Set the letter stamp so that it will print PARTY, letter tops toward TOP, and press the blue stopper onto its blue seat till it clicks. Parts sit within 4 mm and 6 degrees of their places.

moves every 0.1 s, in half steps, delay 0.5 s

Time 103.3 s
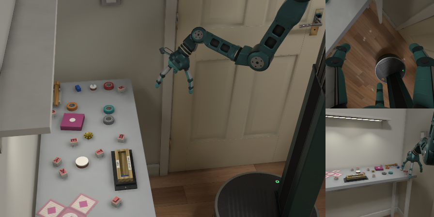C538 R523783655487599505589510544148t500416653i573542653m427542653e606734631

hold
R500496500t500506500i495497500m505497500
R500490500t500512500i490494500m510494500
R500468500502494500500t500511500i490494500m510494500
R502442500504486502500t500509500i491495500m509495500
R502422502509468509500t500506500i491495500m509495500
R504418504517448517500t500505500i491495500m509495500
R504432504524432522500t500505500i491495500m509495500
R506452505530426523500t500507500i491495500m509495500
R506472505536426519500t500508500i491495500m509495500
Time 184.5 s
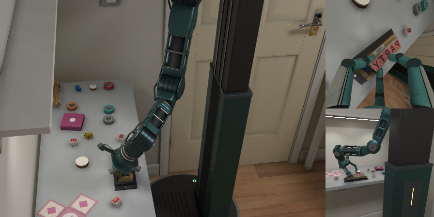C538 R475799544494583555581472552037t500476652i528516653m480512653e516736582

Rt500499500i501501500m499500500
Rt500498500i502501500m499500500
R499498502t500497500i503502500m499501500
Rt500497500i503502500m498501500
R499494502t500494500i504502500m493504499
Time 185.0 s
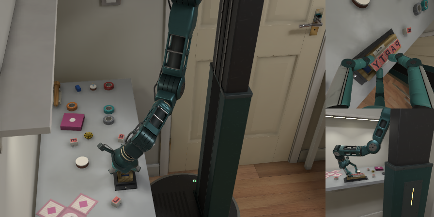C538 R475799544493583555581472552038t500475653i528516653m479512654e517736582

R499488502i501501500
R498470506496504501500i499499500m496503499
R494458513487506502500i497498500
R488464525468512509500i496498500
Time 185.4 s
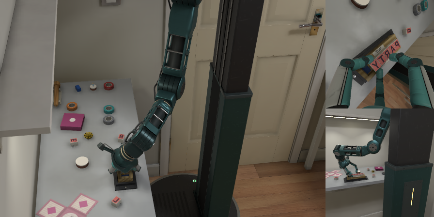C538 R475799544493583555581472552043t500473653i531518653m477513654e517736582

R481478540451516516500i497498500
R470488553436522523500
R459492560429528530500
R446494564431534532500
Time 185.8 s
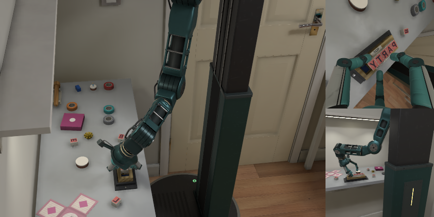C538 R474793546494586550583476551050t500468653i531518653m472516652e517737586

R430496566434540535500
R415500569442544536500
R404502576454548533500
R407504588464552528500
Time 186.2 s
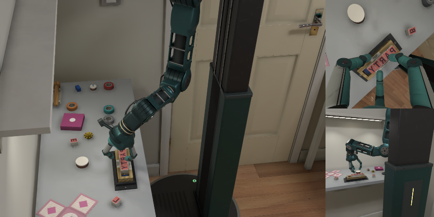C538 R469791554485598515591507542048t500468653i528516653m472516652e527742609

R417504599474552523500
R434504613482552517500
R450502623488554511500
R471502629492556506500
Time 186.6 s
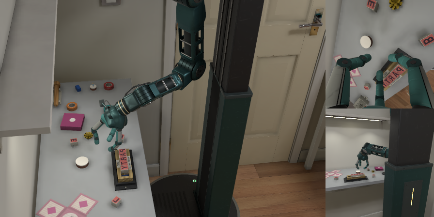C538 R452790567462591483592539504048t500468653i528516653m472516652e540740621

R483500631493556502500
R489502633494556500500
R487502632494558500500
R482502633492558498500
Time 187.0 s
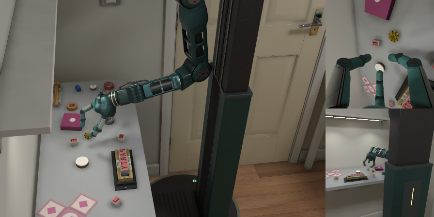C538 R437790589446583486581547465048t500468653i528516653m472516652e543740617

R474500632490554497500
R464502631486552491500
R456502629482548484500
R449500626476544477500
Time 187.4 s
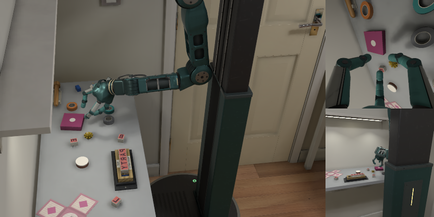C538 R435790616443582503560545434048t500468653i528516653m472516652e543740612

R444500627468540475500
R444502623457536476500
R446504615450530480500
R457508595450524486500
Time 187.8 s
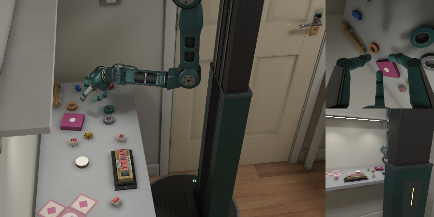C538 R428790643450585513535534413048t500468653i528516653m472516652e528742610

R470510574456518492500
R484516543473512498500
R494516519489506501500
R499516502
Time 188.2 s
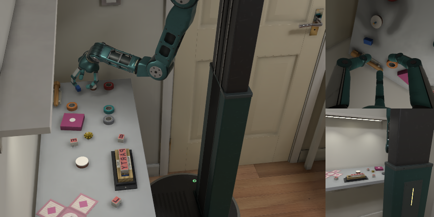C538 R418791667466594497514502401048t500468653i528516653m472516652e499736623

R498508499
R499504497
R500502500
hold
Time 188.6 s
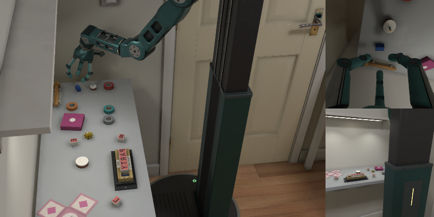C538 R413795678468593480505480402048t500468653i528516653m472516652e487727636

hold
hold
R499506497
R497516497
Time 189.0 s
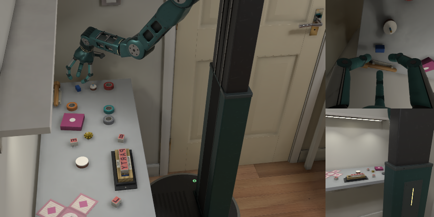C538 R413796677468593480505481402048t500468653i528516653m472516652e487727636

R493528496
R491536495500502500500
R491536495
R493530496
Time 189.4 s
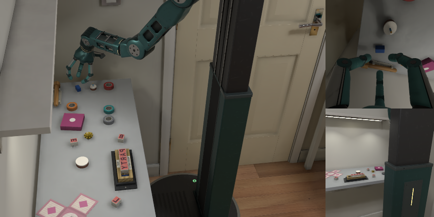C538 R413796677468593480505481402048t500468653i528516653m472516652e487727636

R495522496
R497516495
R497508497
R498504499
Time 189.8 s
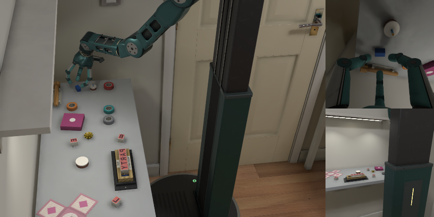C538 R412803676468593480504481402048t500468653i528516653m472516652e484725637

R500502500
hold
hold
hold
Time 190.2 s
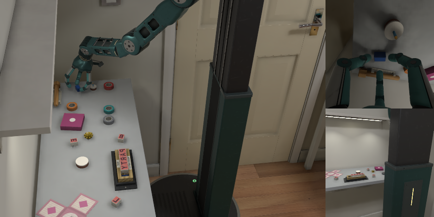C538 R411806676468593481504481402048t500468653i528516653m472516652e482723638

hold
hold
R502500501
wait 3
Rt500509500i492496500
hold
hold
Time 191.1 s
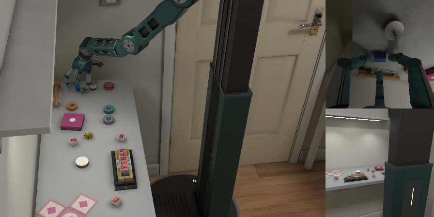C538 R411806676468593481504481402048t500468653i528516653m472516652e482723638

hold
Ri497498499
Rt500502499i496497499
Rt500503498i494497498
Rt500504498i494496498
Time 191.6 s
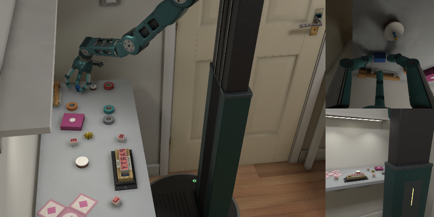C538 R411806676468593481504481402038t500476653i522513653m472516652e482723638

Rt500505498
Rt500505498i494496497
hold
hold
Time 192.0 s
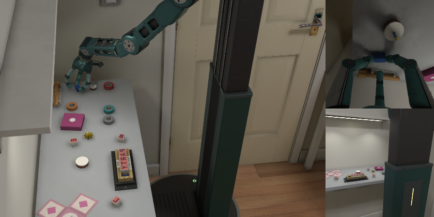C538 R411806676468593481504481402038t500476653i521512653m472516652e482723638

R500494500
R500486500
R501464498502500501500
R502442492
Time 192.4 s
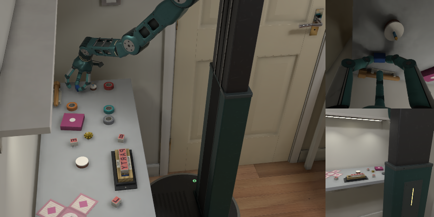C538 R411806676468593481504481402037t500476652i520512652m472516652e482723638

R509436478510500503500
R517442461517500507500
R530456438528500511500
R539466418534500517500
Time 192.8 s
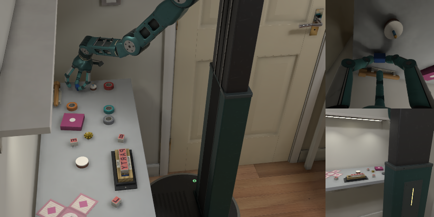C538 R411801676467593481504482402037t500476652i520512652m472516652e484725637

R551480395536498520500
R558486380533494521500
R560494374527488519500
R560498374520484517500
